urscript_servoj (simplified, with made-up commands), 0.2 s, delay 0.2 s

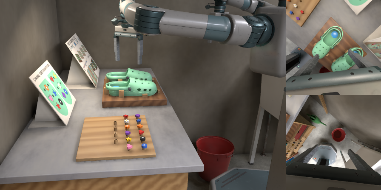R joints 99 33 -78 116 -76 102 -96, 507 -124 248, 0 0 -100, 0 -100 0, 128. L joints 113 72 -105 99 -82 95 -43, 543 517 199, 0 0 -100, 94 34 0, 126. Torso joints 652. Base. Camera -581 1276 501, 75 -57 -34, -60 -80 0
right: servoj([1.7298, 0.5835, -1.3655, 2.0167, -1.3215, 1.7738, -1.6690])
right: rq_move(0)
left: servoj([1.9645, 1.2552, -1.8258, 1.7262, -1.4340, 1.6623, -0.7564])
left: rq_move(4)
set_torso([0.652])
set_base([0.000, 0.000, 0.0000])

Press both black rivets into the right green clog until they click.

right: servoj([1.7287, 0.5835, -1.3661, 2.0175, -1.3230, 1.7731, -1.6686])
left: servoj([1.9879, 1.3214, -1.8277, 1.7716, -1.4419, 1.6905, -1.1228])
set_base([0.000, 0.000, -0.0004])
